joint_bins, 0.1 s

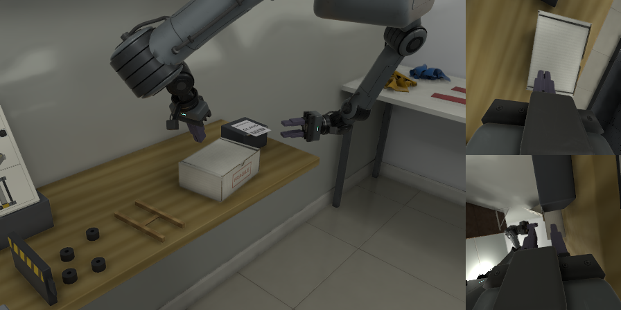R joints -9 41 -45 55 14 70 123, 310 -306 76, 64 77 0, 0 0 -100, 30. L joints 44 32 -74 91 -59 -20 40, 412 41 153, 0 -42 -91, -100 0 0, 1. Torso joints 690. Base. Camera -240 935 660, 46 -76 -46, -85 -53 3

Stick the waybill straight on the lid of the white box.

129 128 127 128 128 127 128 81 128 128 128 128 128 128 128 15 128 128 128 128
